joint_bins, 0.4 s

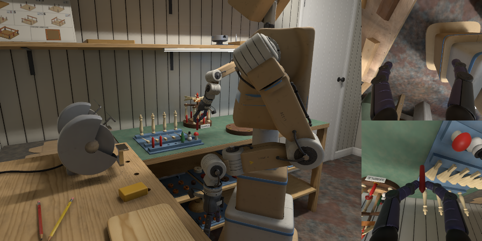R joints 86 58 -110 112 -60 -39 73, 429 -408 899, 46 -20 -87, 42 91 2, 9, tips 0 -12 146, 0 14 146. L joints -34 -7 0 115 30 -79 56, 130 290 705, 0 0 -100, 0 -100 0, 126, tips 0 75 146, 0 -74 147. Torso joints 556. Base. Camera -58 967 1263, 39 -89 -24, -92 -40 -1

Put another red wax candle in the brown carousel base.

132 162 120 139 111 123 170 0 128 128 128 128 128 128 128 127 129 127 127 129 127 255 128 128 128 128 128 128 129 128 128 128
